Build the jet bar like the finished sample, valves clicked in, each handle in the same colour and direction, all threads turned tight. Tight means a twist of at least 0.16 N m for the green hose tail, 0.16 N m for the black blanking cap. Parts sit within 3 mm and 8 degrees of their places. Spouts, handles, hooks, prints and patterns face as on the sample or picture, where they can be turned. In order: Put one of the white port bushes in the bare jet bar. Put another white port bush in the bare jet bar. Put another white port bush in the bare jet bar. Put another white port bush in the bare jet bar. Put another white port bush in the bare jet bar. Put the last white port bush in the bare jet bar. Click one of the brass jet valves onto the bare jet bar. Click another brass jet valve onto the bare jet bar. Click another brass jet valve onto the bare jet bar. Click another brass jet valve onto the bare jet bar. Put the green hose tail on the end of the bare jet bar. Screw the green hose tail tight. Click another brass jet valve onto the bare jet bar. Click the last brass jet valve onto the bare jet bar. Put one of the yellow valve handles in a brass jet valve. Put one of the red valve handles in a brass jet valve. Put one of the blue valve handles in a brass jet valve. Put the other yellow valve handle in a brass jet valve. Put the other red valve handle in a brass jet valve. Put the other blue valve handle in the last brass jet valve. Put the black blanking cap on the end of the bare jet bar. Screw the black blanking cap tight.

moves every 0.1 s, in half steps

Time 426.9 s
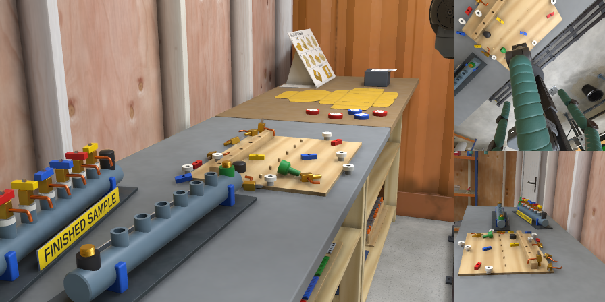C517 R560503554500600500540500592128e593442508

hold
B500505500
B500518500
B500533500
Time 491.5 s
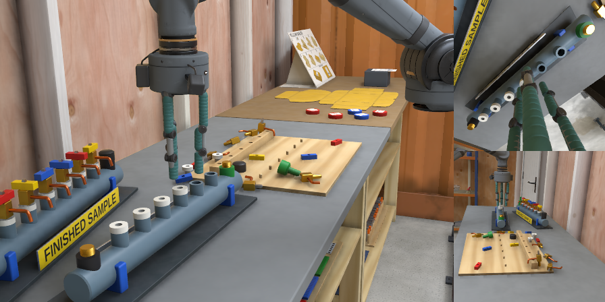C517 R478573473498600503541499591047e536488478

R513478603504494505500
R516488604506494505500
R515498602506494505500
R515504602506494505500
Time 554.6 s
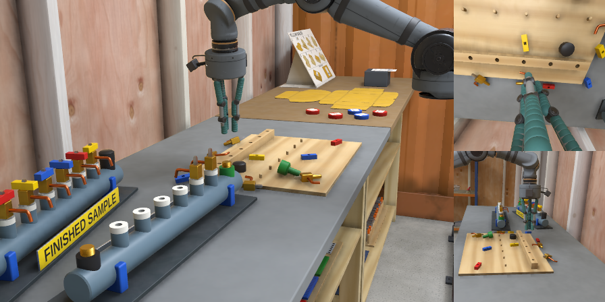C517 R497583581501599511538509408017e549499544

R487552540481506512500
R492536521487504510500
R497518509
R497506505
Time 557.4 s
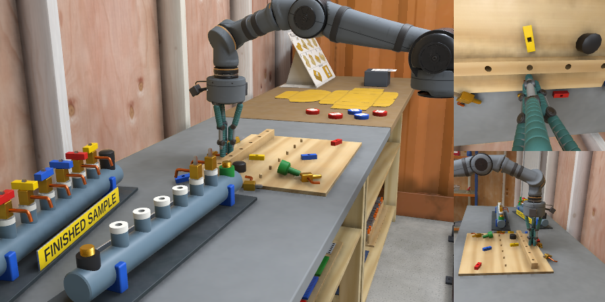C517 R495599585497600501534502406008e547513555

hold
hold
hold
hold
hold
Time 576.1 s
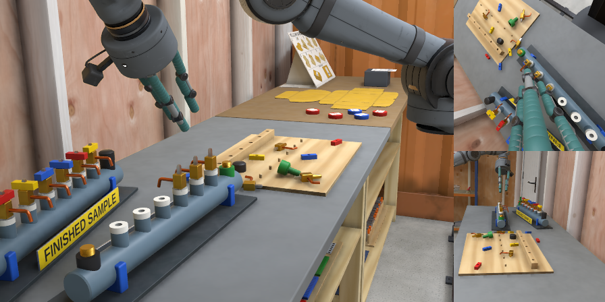C517 R479549473528577557589500455033e516500438

R522472550492474475500
R522482550492474475500
R520490552492474475500
R522496556491474478500
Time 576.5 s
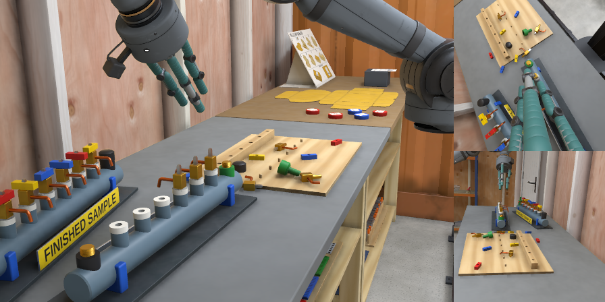C517 R483544484531575558595481474033e519494444

R524502556491474478500
R524508557490474476500
R522514556490474476500
R523520560490476476500
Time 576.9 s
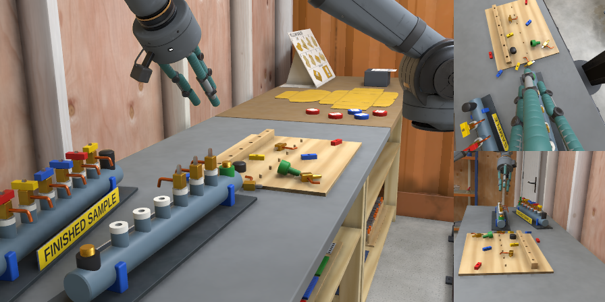C517 R488546497533573559592462495033e523488452

R523524560491476478500
R523526562491474478500
R525528559488474476500
R525528561488476476500
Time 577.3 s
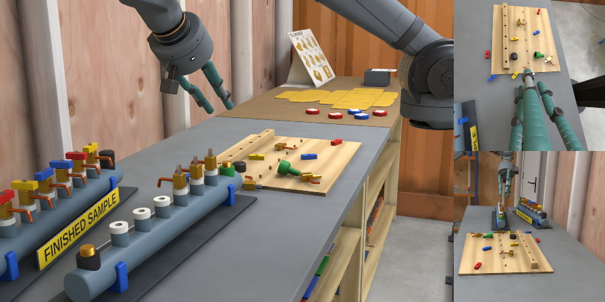C517 R494552510535571561583446516033e525486459

R524528564490476476500
R523528562490476476500
R525528559488476476500
R525528561488476476500
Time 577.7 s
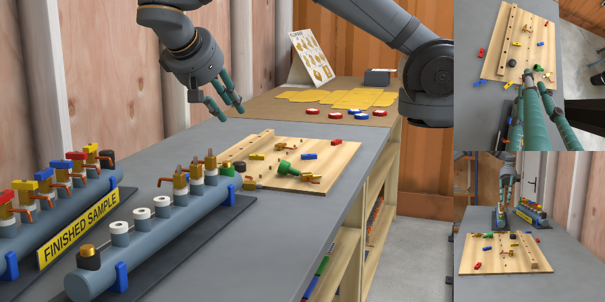C517 R499558524537569562566434535033e526487468

R523528562488476476500
R523530562488476476500
R523530562488476474500
R523528562488476474500
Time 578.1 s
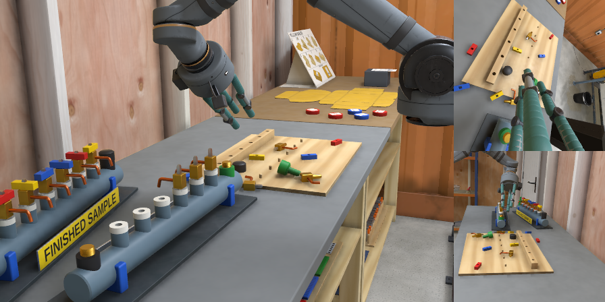C517 R504565538539567563544427551033e526489476

R523528562488476476500
R525528561488476476500
R525528561488476474500
R523528562488476474500
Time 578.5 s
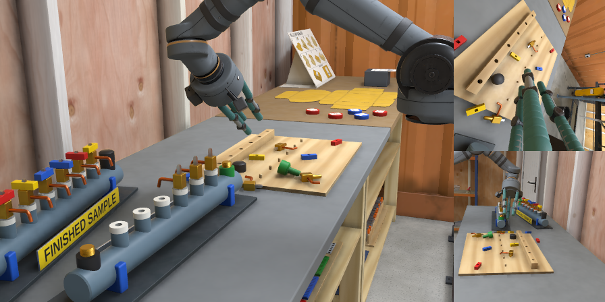C517 R510571552541565564519426564033e526493486

R523528562488478476500
R523528562488478476500
R525528561488478474500
R523528562488476474500
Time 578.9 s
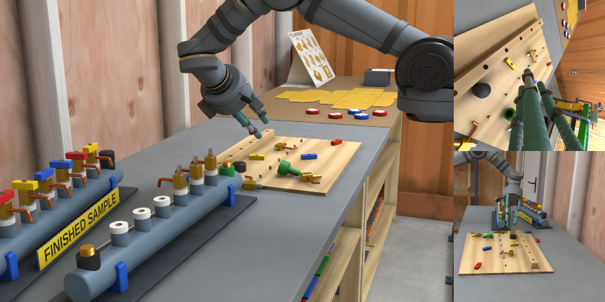C517 R515577566543563565493431572033e527498495

R523530560488476474500
R523530560488478474500
R523530560488478474500
R522532558486478475500
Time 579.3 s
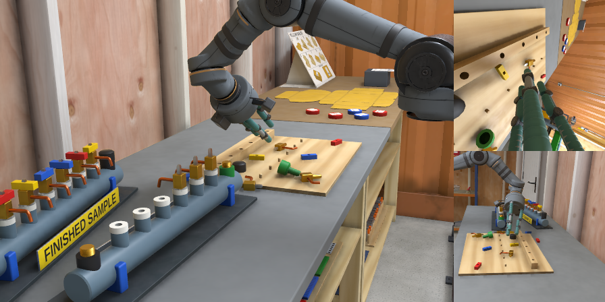C517 R520584579544561566467442575033e528505505

R522536556486480475500
R516534545489482478500
R511528530493486483500
R505518515495490491500
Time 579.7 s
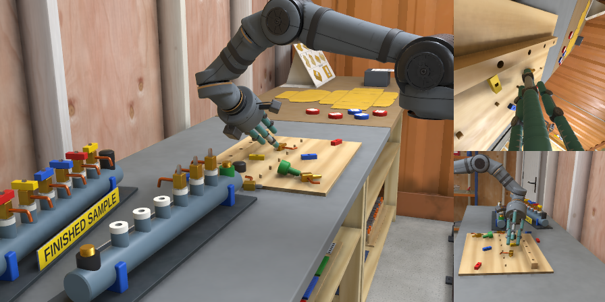C517 R524591589546559567449456574033e529514512

R502508506
R501502502
hold
hold
hold
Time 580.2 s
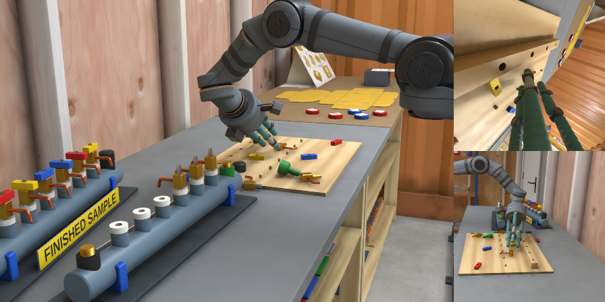C517 R524593590545559567447457573033e530515512

R509500510499498498500
R519502521
R523508526499498498500
R520514525
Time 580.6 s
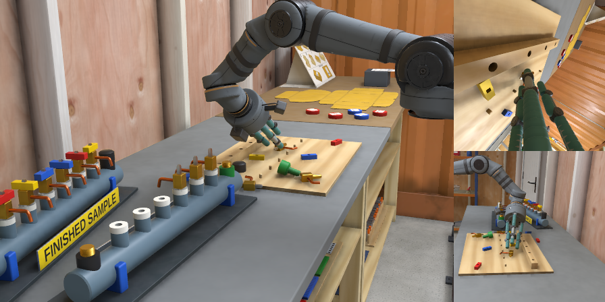C517 R528593594545559567446458573033e532515515

R515514521
R511512515
R505508509
hold
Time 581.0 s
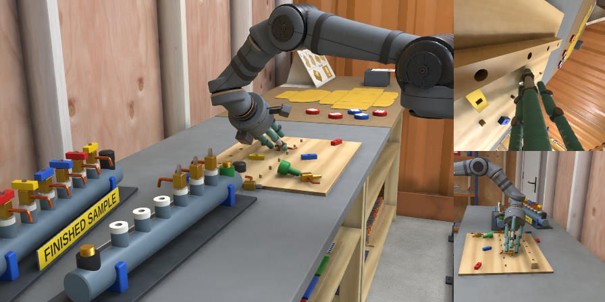C517 R530596597545559567445458573033e533517518

R500500500
R502500499500498500467
hold
hold
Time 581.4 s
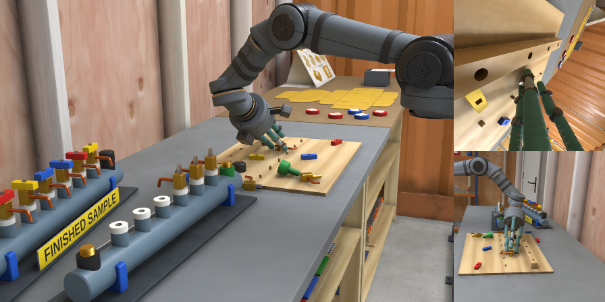C517 R530596597545559568445458572029e533517518

hold
hold
hold
hold
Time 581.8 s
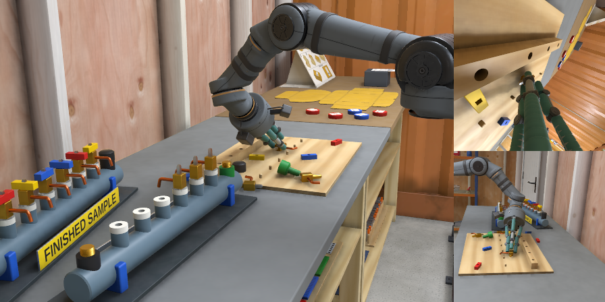C517 R530596597545559568445458572022e533517518

hold
hold
hold
R499478498503502501500
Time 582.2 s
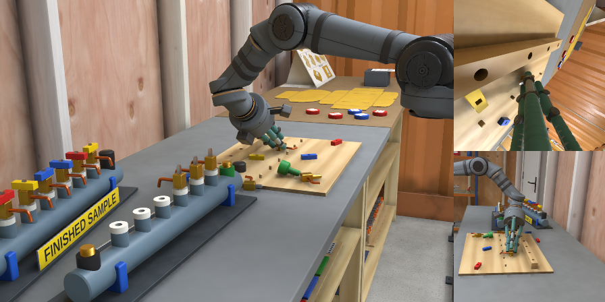C517 R530596597545558568445458572021e533517518

R496458495503504503500
R492450480505510511500
R487454466508516520500
R482462455512520524500
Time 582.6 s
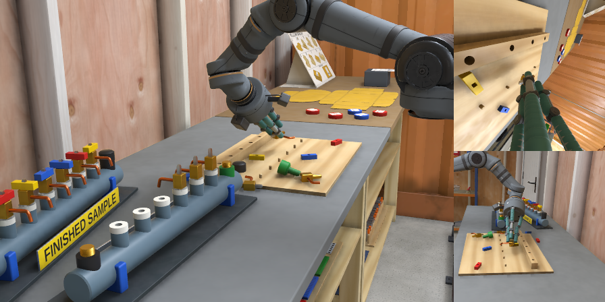C517 R528585592543560567457449574021e534508514

R481468452512520524500
R478476450512520524500
R481484452512520524500
R484496463510516518500
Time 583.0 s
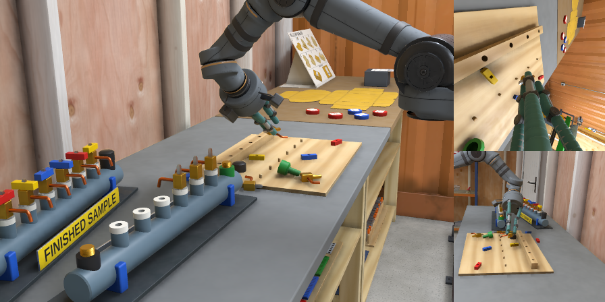C517 R524581581542562566478436574021e532501506

R490506476505510511500
R494508487502506506500
hold
hold
hold
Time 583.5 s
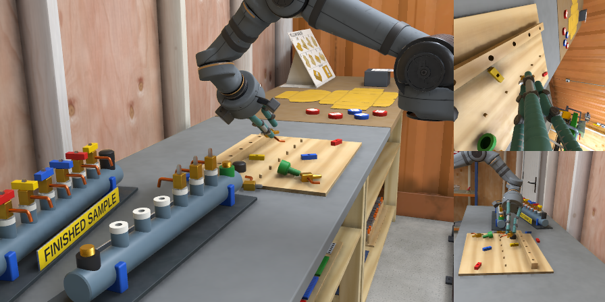C517 R523582579542562566483434573021e531501504

hold
hold
R501498502
hold
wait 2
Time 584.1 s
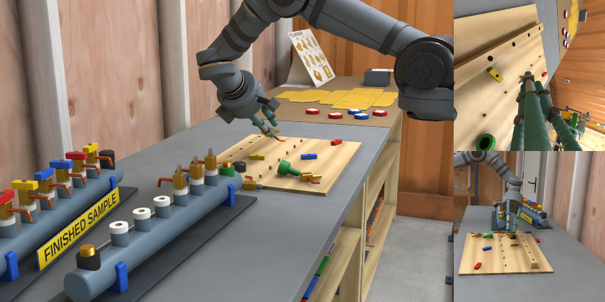C517 R523582579542562566483434573021e531500505

B500504500
B500516500
B500531500
B500544500
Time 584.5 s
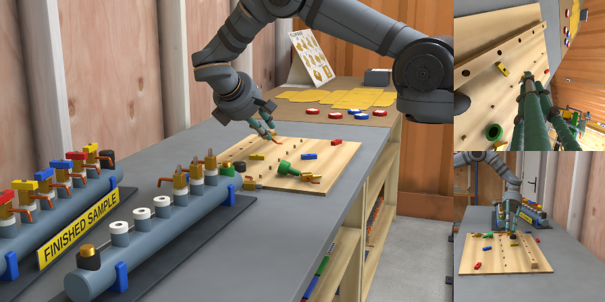C517 R519582572542563565483434574021e528500499

B500551500
B500549500
B500540500
B500526500
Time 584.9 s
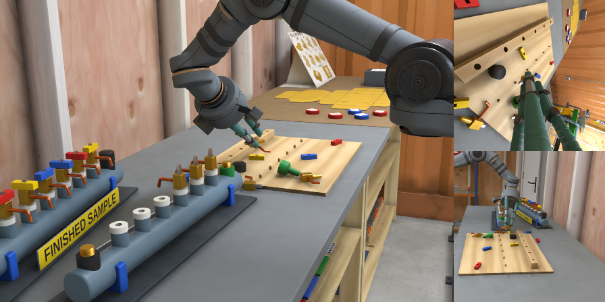C517 R511581552542562566483434573021e520500479

hold
R504502505
hold
hold
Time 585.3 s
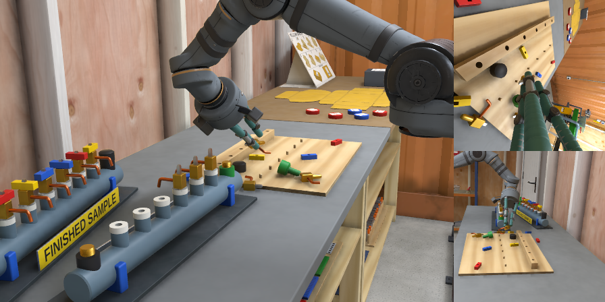C517 R511582553542563565483434574021e519500477

hold
hold
hold
R499498498
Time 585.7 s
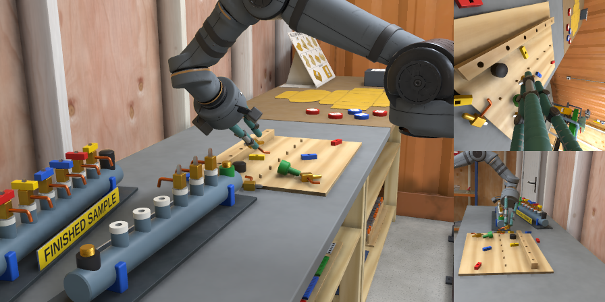C517 R511582552542562566483434573021e519500477

R494486487504506507500
R488472474507512515500
R486464460508518520500
R483462451512522524500
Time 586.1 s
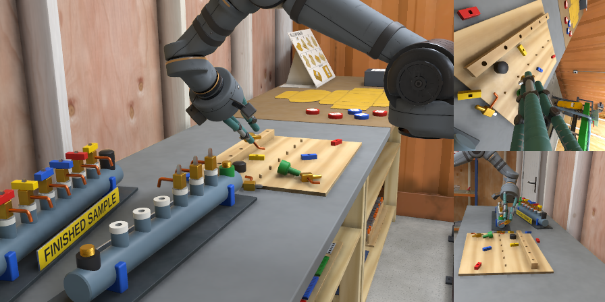C517 R508575546541564565499429570021e519496473

R477462446512524526500
R476466443512524526500
R476468443512524526500
R475470441512524526500
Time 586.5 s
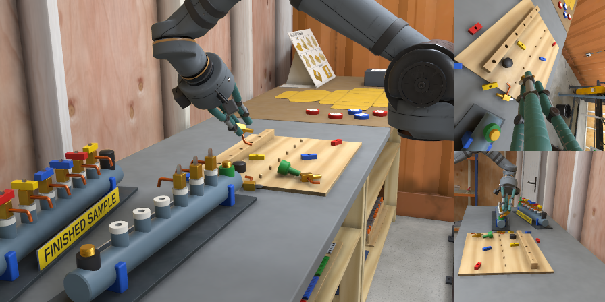C517 R503568533539566564526425561021e519490464

R475470441512524526500
R475470441512524524500
R475470441510526524500
R476472443510526526500
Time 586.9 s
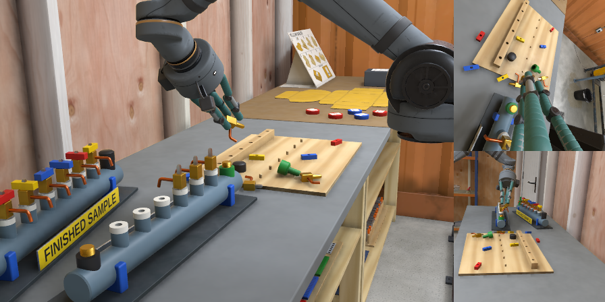C517 R497561520538569562551429548021e519486455

R475472441512524526500
R475470441512524524500
R475470441510526524500
R475472441510526524500
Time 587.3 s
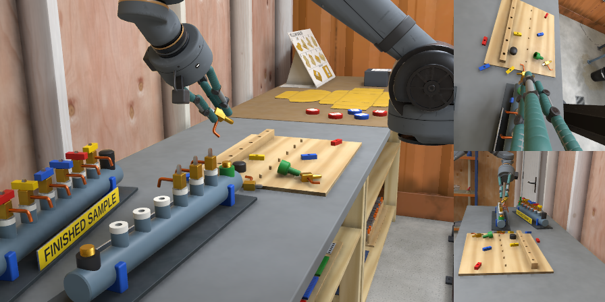C517 R492555506536571561572438530021e519483447

R475472441512526524500
R475470441512526524500
R475470441510526524500
R476472443510526524500
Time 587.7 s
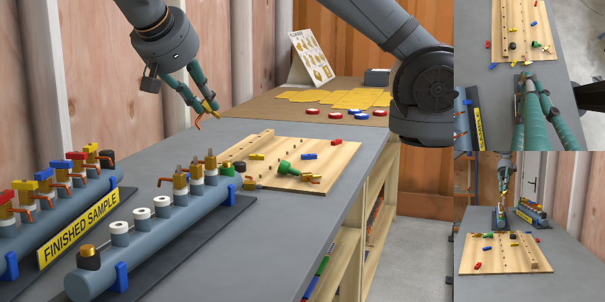C517 R487548493534573559587451510021e518482439

R476474443509526522500
R476476443509526522500
R476480443509526522500
R476482444512526524500
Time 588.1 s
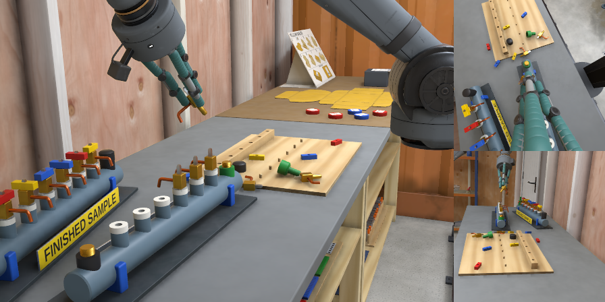C517 R481543480533575558594468488021e516483432

R479488446512528524500
R479494446509526522500
R478502450507526523500
R479510452507528523500
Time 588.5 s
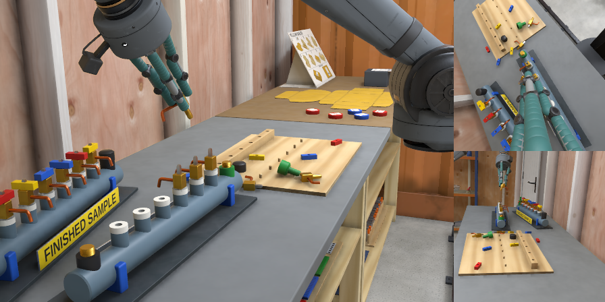C517 R477543468531577556593487467021e513485425

R482518455509528522500
R483526457509528522500
R483534459507528523500
R484544461507526523500
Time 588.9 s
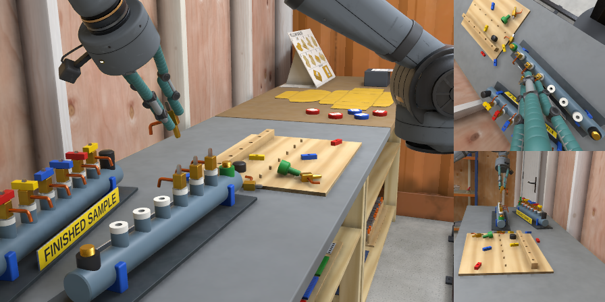C517 R473549459529579554585505447021e510489420

R485554465507528523500
R485560467507528523500
R485560467507528523500
R486556469507528523500
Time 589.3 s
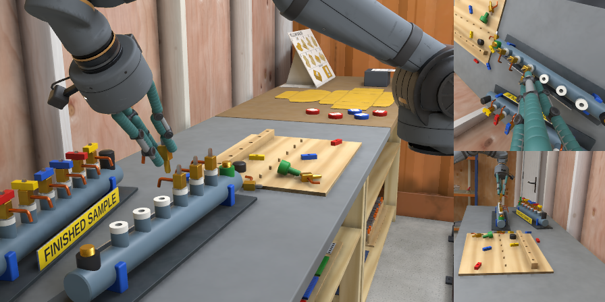C517 R470562452528580553569522431021e508492416

R490544474504522520500
R493530483502514512500
R496514493502506506500
R497504499501502502500
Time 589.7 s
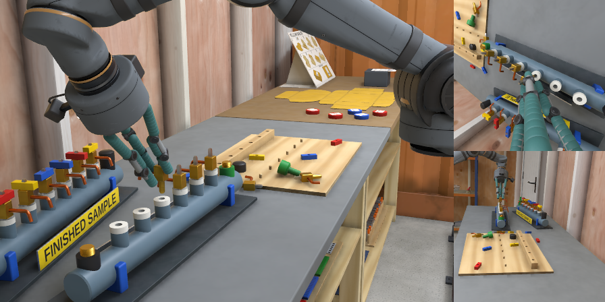C517 R468568448526581552561528426021e506495414

R499500498
hold
hold
R502510499
R502522499501498502500
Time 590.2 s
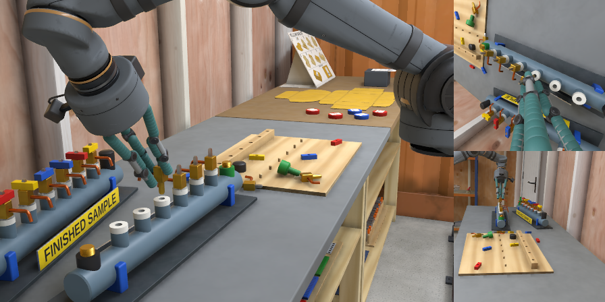C517 R469569448526581552560528425021e506495413

R500524500
R500518500
R501512502
hold
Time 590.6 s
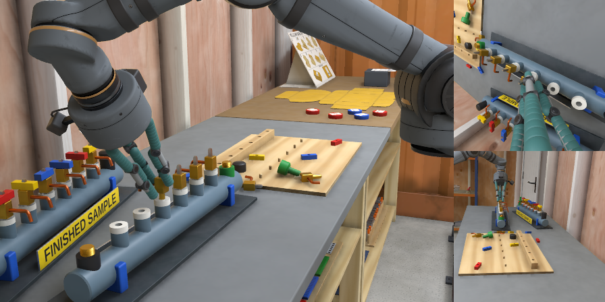C517 R469573448525581553561529426021e506495413

hold
hold
R502510499502500499500
R502520499
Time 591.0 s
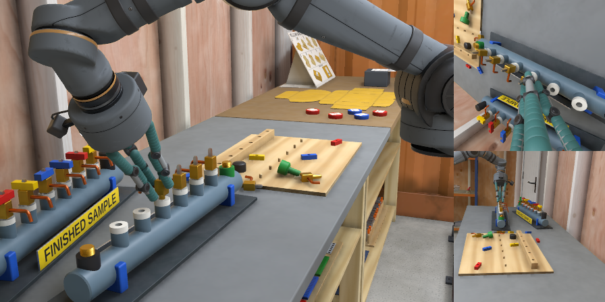C517 R469575448525581553561530426021e506496413

R502524499
R503522501
R503526501
R503532501
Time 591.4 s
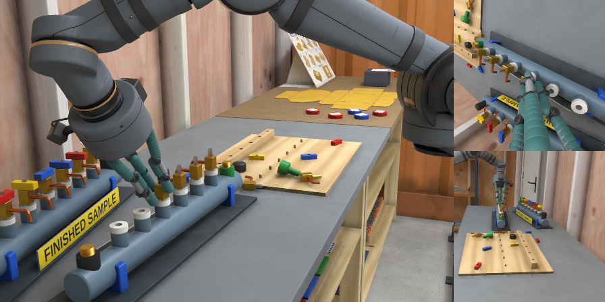C517 R468576448524580555561532427022e505497412

R503532501
hold
hold
R503518501
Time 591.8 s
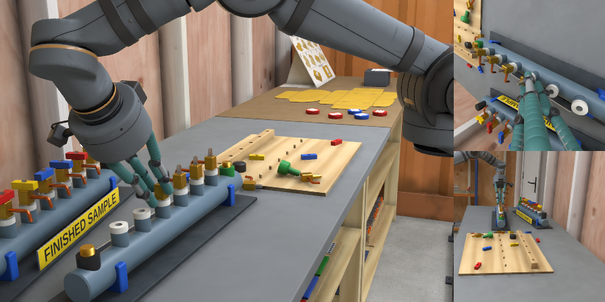C517 R468577448525580555561532428021e505498412

R503510501
R500502500
R500494500
hold
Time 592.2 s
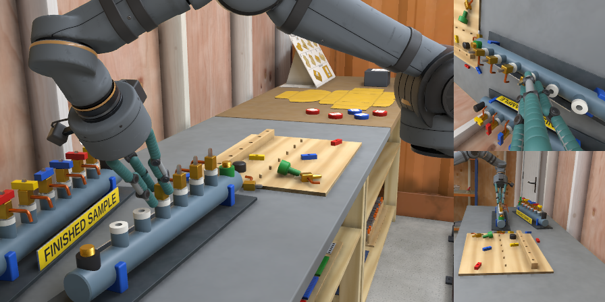C517 R468577448525581553561530426021e505497413

hold
R500494500499500498512
hold
hold
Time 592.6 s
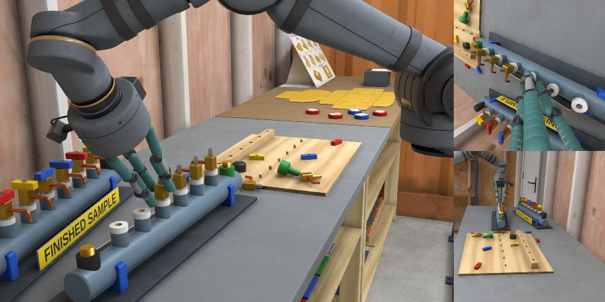C517 R468576448525581553561529426031e505497413

hold
hold
hold
hold
R495482489498498501500
